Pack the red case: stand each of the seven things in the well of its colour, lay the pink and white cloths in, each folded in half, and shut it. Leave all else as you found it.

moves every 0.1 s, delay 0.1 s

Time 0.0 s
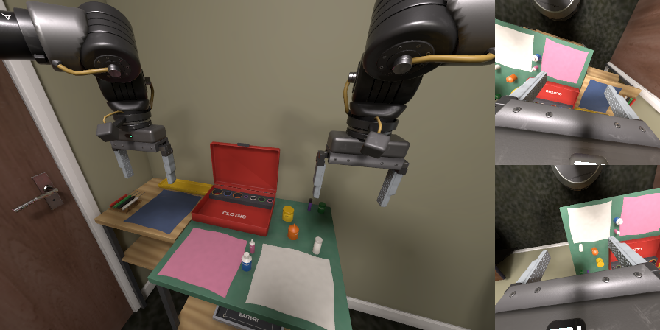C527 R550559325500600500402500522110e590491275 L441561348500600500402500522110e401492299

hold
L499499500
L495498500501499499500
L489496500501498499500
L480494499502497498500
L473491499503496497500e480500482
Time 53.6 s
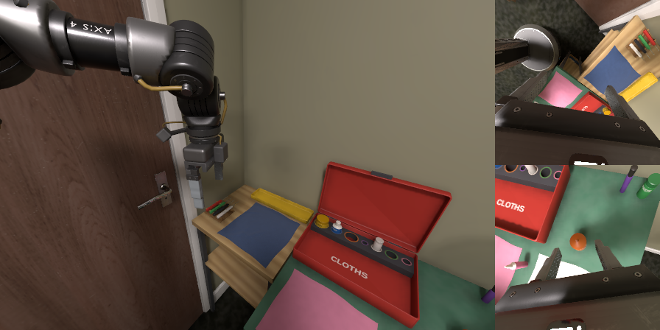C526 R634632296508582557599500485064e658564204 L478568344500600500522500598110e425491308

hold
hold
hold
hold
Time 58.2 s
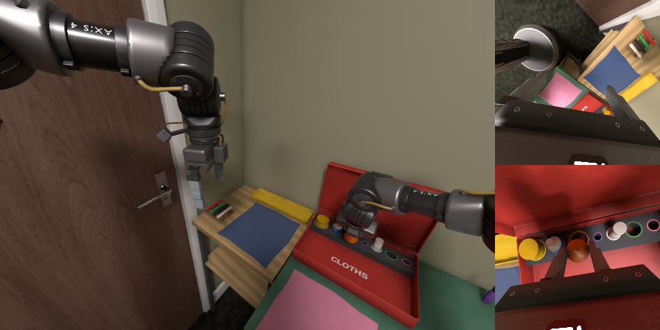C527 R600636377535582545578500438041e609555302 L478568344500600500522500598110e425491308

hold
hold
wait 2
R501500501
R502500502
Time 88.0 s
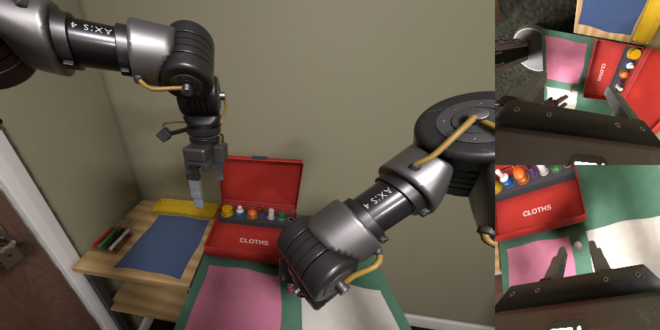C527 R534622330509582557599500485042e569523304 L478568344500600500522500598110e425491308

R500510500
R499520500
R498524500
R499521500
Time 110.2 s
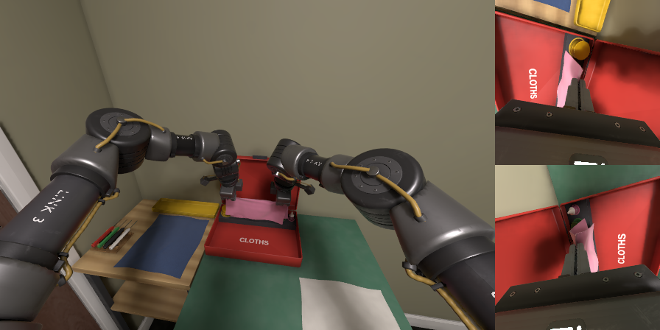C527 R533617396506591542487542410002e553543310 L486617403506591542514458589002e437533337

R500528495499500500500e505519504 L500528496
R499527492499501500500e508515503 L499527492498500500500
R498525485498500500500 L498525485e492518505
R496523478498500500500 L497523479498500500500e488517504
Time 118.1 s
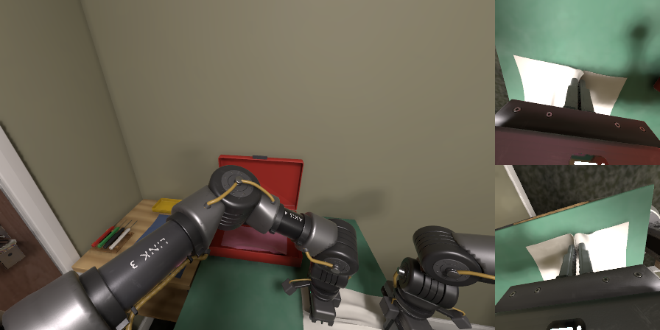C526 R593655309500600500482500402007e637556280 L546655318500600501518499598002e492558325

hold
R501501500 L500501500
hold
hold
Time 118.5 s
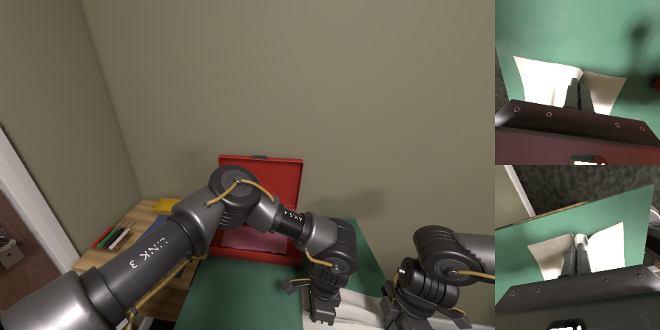C527 R593654309499600500482500402003e637556279 L546655318500600501518499598003e492558325

R501501500500500500503
L500500500500500500495
R501499501 L500499500
R502497501500500499500 L500497499499500501500
R502494501 L499494499
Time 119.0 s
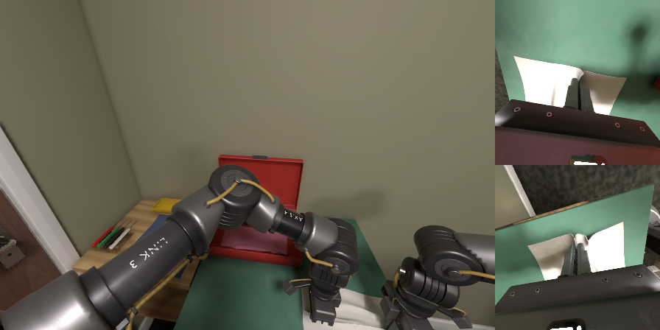C527 R593654309499600500482500402003e637556279 L546654318500600501518499598002e492558325

R501490500 L499490499
R500482500 L499482500
R500474500 L499474500
R500478500 L499478500
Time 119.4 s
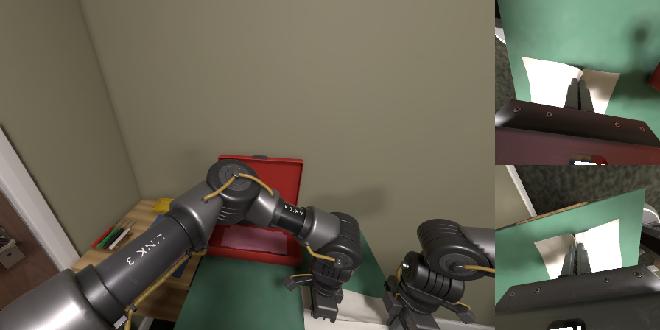C527 R594648309500600500482500402003e637553278 L546648318500600500518500598002e491555325

R500490499 L499490500
hold
hold
hold
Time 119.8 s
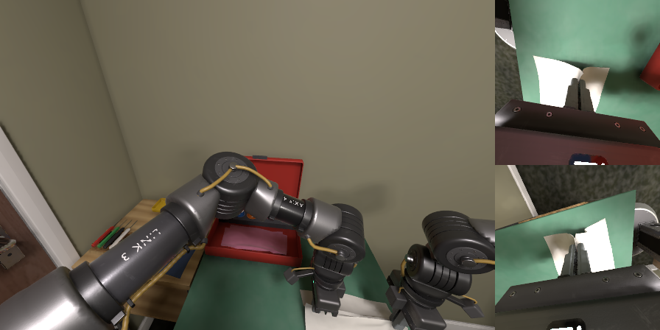C527 R594644309500600500482500402003e638549277 L546644318500600500518500598002e491551325

R500500500
R500499500
R500489500 L499489500
R499475501 L499475501
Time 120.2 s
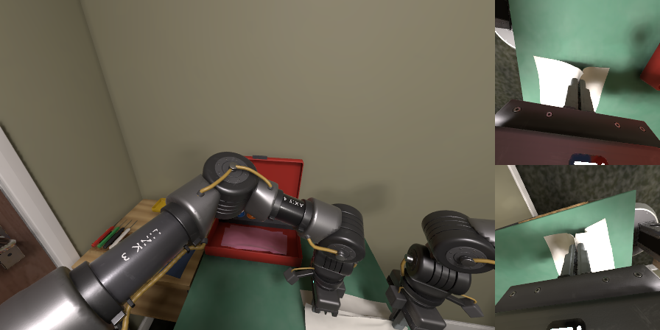C527 R594644309500600500482500402003e638549277 L546644318500600500518500598002e491551325

R495464504e495473498 L495464504
R490459508501500499500e489464501 L490459507501499499500
R481461517502500499500e479462508 L481460516503499499500e477465505
R471467526503499499500e472469517 L471466525504499499500e470461504
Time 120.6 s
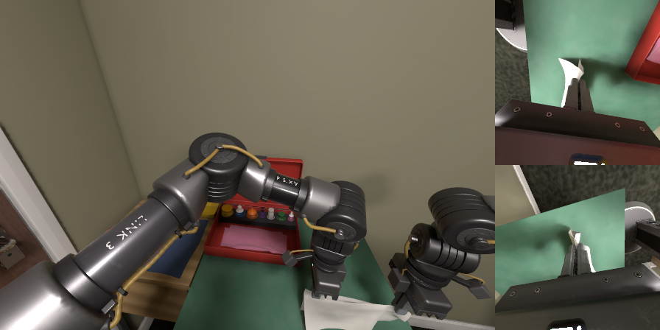C526 R591629312500600501482501402003e636539277 L543629321501600501517499598002e486542326

R464475533504499499500 L463475532504500499500e463467507
R460482536505499499500 L459482535505500499500
R459486537506500499500 L459486536505499500500
R459487537506500499500 L459487536505499500500
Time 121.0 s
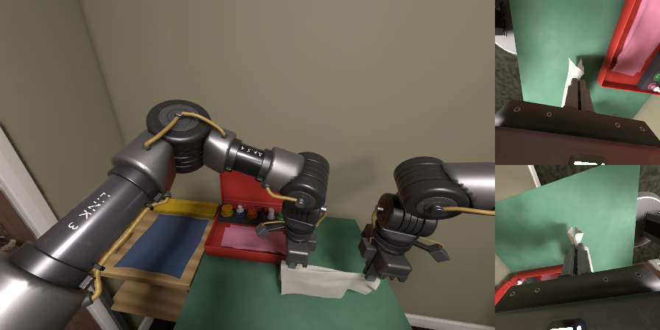C527 R576619326501600507484508402003e623529285 L528619334502600508517492598002e471528329

R459487538506499499500 L458486536506499500500
R459488539506499499500e456492522 L458487537506499499500
R461490540506499499500 L459489539506499499500
R463492542507499499500 L462491541507499499500e465494502
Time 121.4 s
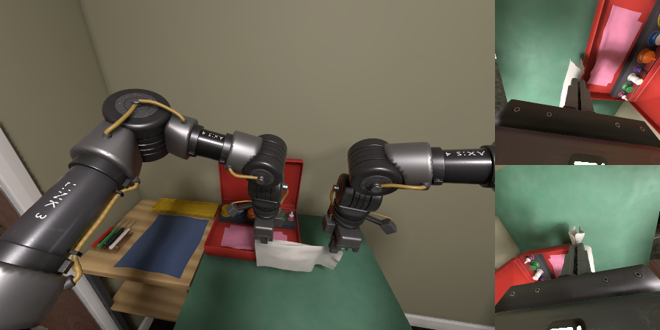C527 R558613342503599515484516402003e605526296 L511613349503599516515484597002e453524332

R465495545507499499500 L465494545507499500500e470496501
R469499548508500499500 L468497547508500500500e474501502
R472502551509500499500 L471501549508500499500e476508504
R474504553509500498500 L473504551508500499500e479513505
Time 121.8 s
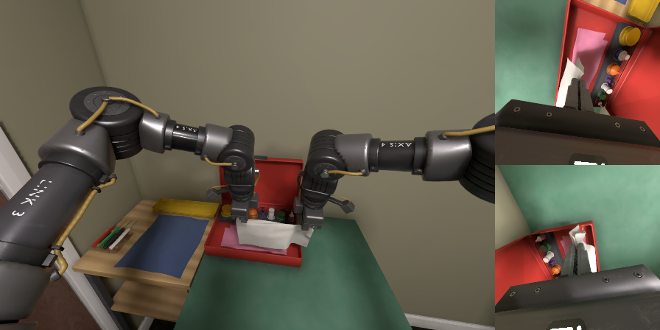C527 R544612361504597525485525404003e586527303 L496611368504597526515474595002e440524333

R476506552509500498500 L476505551508500499500
R478507551509500499500 L478506550509499499500
R486508545507500499500 L485506544508499499500
R494508538506500499500 L493508537506500499500
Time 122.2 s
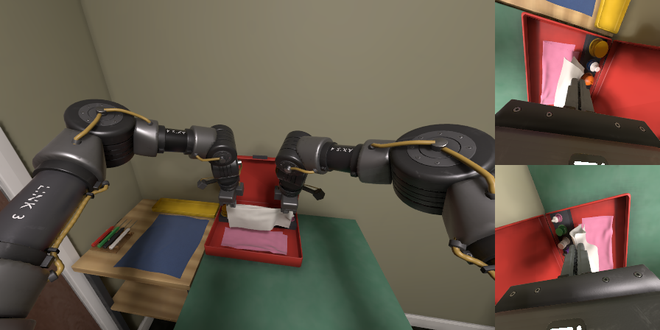C527 R534613382505593536486536408003e568534308 L486613390505593536514463592002e433529335

R500509532505500499500 L500509531504500499500
R504510528504500499500 L504508526504500500500
R505507519 L504506517
R503503508 L503503507
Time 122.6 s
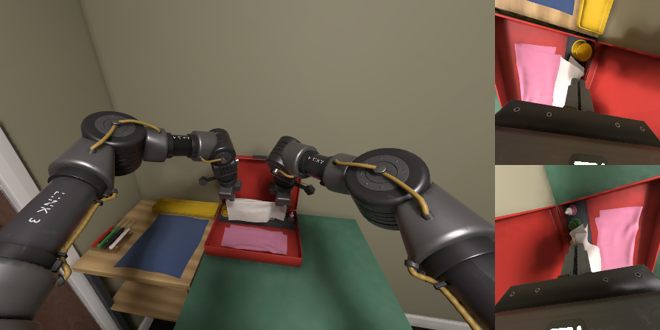C527 R533617395506591541487541410003e555543310 L485617402506591541514458590002e435535337

R502501502
R501500500501500500500
hold
hold
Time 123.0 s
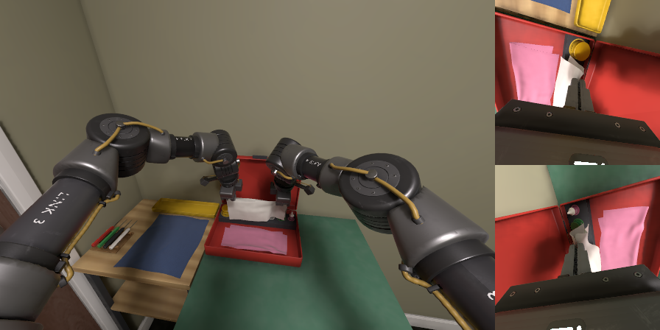C527 R533617396506591541487542410003e553546311 L486617403506591542514458590002e436536338

hold
hold
hold
hold
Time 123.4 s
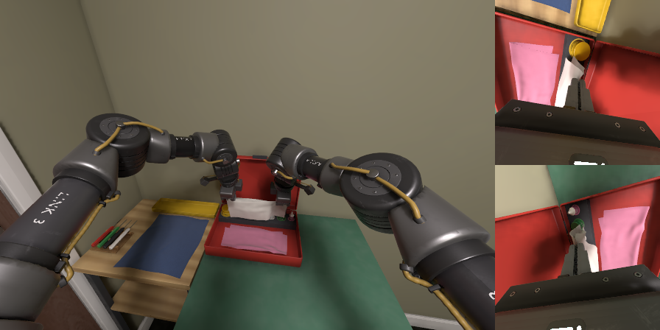C527 R533618396506591542487542410003e553545311 L486617403506591542514458590002e436536338

hold
hold
hold
hold
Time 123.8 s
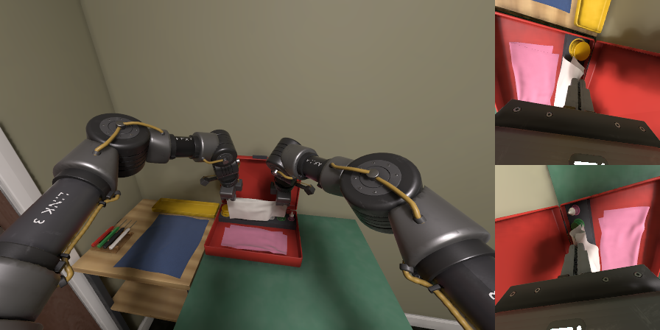C527 R534618396506591542487542410003e553545311 L486617403506591542514458590002e436536338

hold
hold
hold
hold
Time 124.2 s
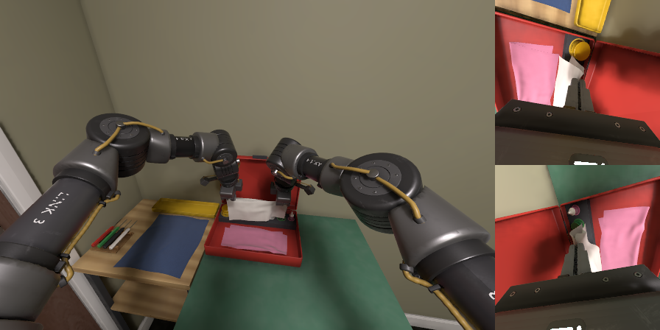C527 R534618396506591542487542410003e553545311 L486617403506591542514458590002e436536338

hold
hold
hold
hold
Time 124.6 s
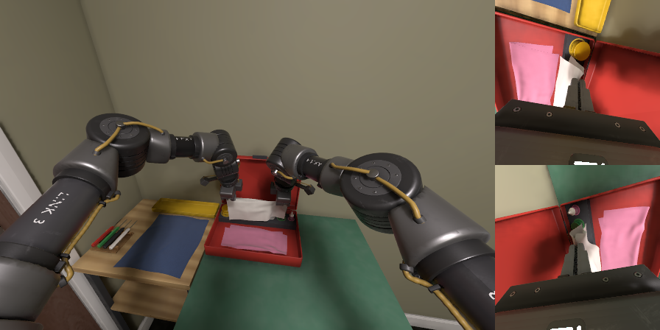C527 R534618396506591542487542410003e553545311 L486617403506591542514458590002e436536338

hold
hold
hold
hold
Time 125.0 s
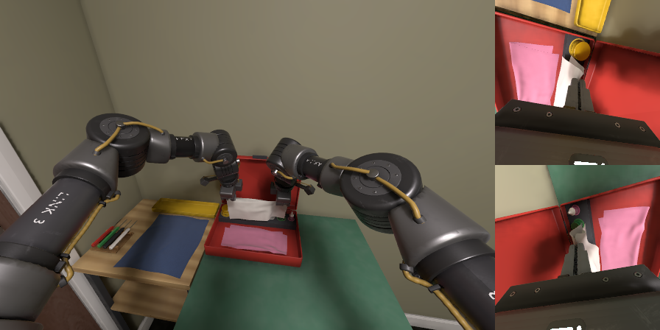C527 R534618396506591542487542410003e553545311 L486617403506591542514458590002e436536338

hold
hold
R500510498 L500509499
R500520496499501500500 L500520498499500500500
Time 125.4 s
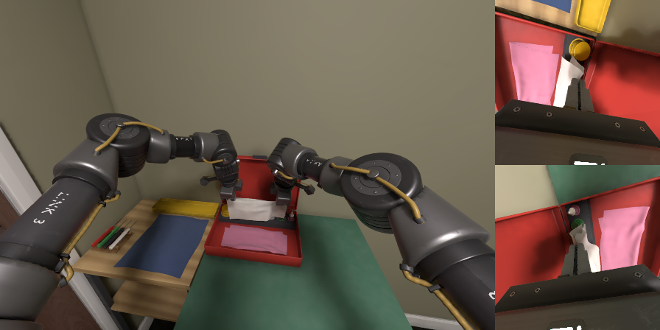C527 R534618396506591542487542410003e553545311 L486618403506591542514458590002e436536338

R500526493 L500526494498500500500e499512503
R499525489498500500500 L499526490e497511503
R498523483 L498523484499500500500e493509502
R497521478498500501500 L497521478498500500500e491507501
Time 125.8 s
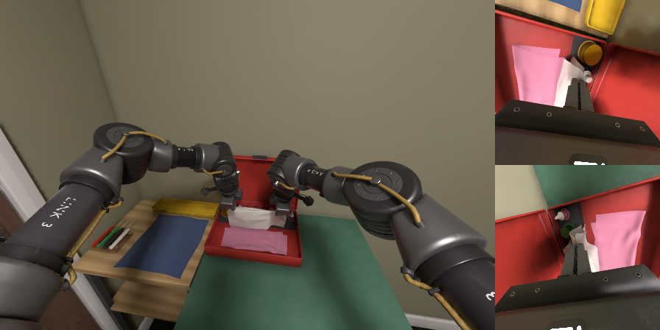C527 R533629392506592540486540409003e556549311 L486629400506592540513460591002e436541339

R497520477 L496520477498500500500
R497521477498500500500 L496521477498500500500
R497521478498500500500 L497521478498500500500
R497521477498500500500 L497521477498500501500
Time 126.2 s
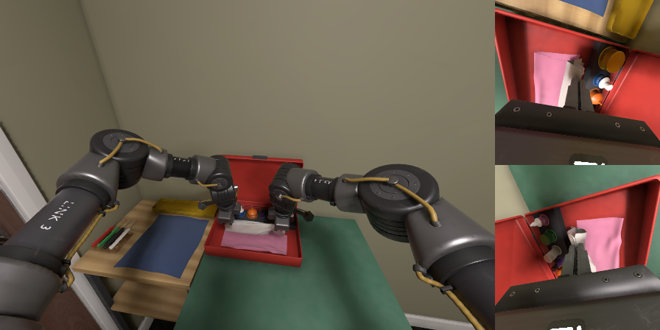C527 R532637383506592538486538409003e563551312 L484637390506593537513462592002e432544340

R497521477498500500500 L496520477498500501500
R497520477498500500500 L496520477
R497519479498500500500 L497519479498500500500
R497516483498500500500 L497516483
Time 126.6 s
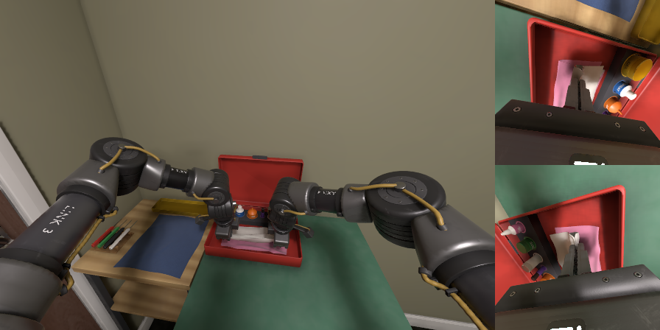C527 R530646374506593535486536408003e567555313 L483646381505593535514464592002e429549340

R498510490 L498510490
hold
hold
L500500500
hold
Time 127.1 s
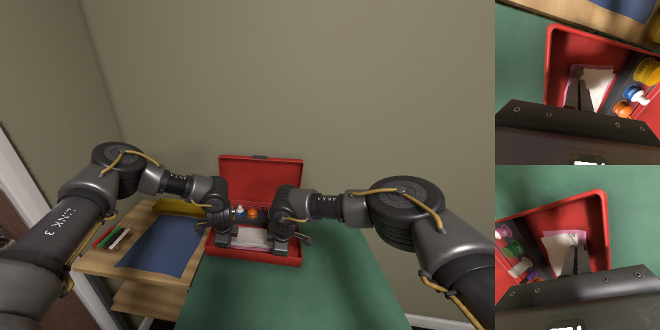C527 R530650370506594534486534407003e568557313 L482650377506594534514466593002e428551341

hold
R500500499500500500517 L500500500500500500518
hold
hold
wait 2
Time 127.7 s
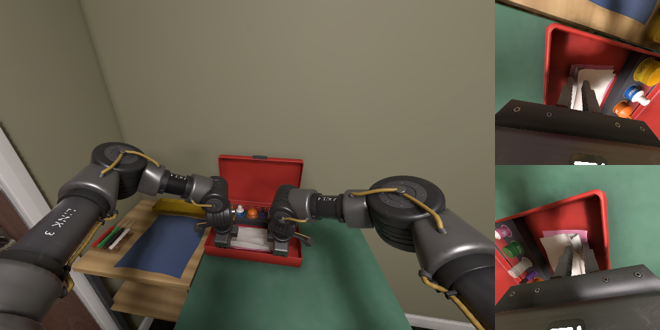C527 R530650370506594534486534407020e569557313 L482650377506594534514466593020e428551341

hold
R500497497 L500497496
R499492490500500501500 L498492489e499491499
R498483487 L498483486499501501500e497483497
R499474488499500501500e505477497 L498473488e496478496
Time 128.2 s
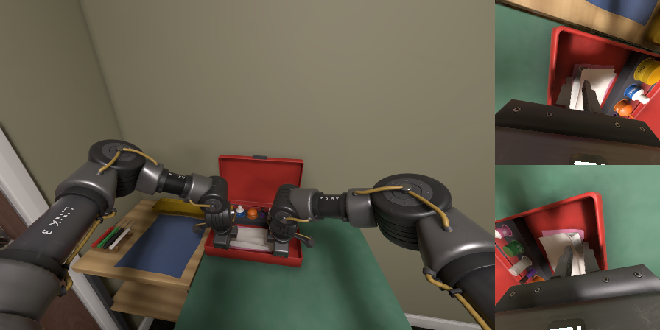C527 R529648367505594534485534407020e570556312 L482648374505594534514466593020e428550340

R500467489497500500540 L500466492499501501540
R503462489496500500500 L501460496499503502540
R509464483496500501500 L505458501500509504540
R518468474495500501500 L511454507504518508540
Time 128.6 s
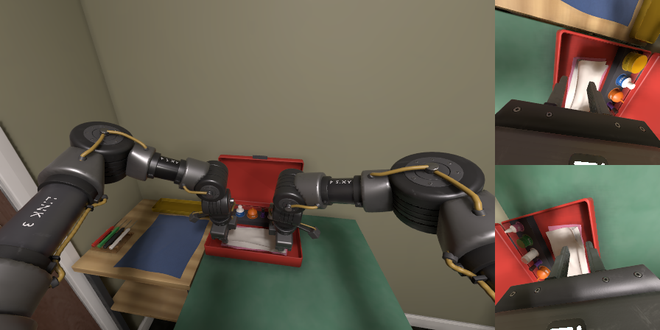C527 R530633362504595530485531406039e573545311 L482632372505594532518467593046e427540338

R526474466493500501500 L516455511507524510531e517466490
R530477462493500501500 L519455514508526511500
R529479461493500501500 L518457516508526511500
R528480460492500501500e533474481 L518458518509527512500
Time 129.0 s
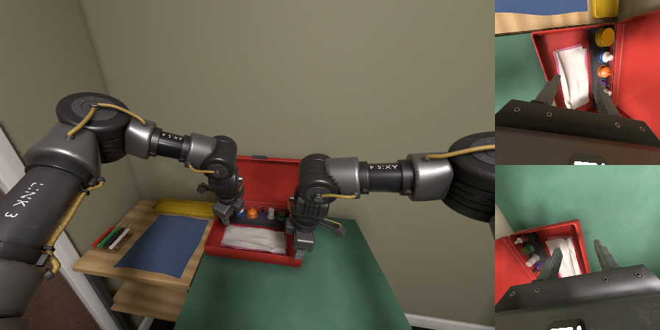C527 R540622348503597523485523404060e586535307 L488614377504592540553464577070e432526334

R527480460492500501500e530470478 L518458521509527512500
R527482457492500501500e530476478 L519459524510526512500
R527485455491500501500e532484478 L521459528510526513500
R525487455490500501500 L521461531511524514500
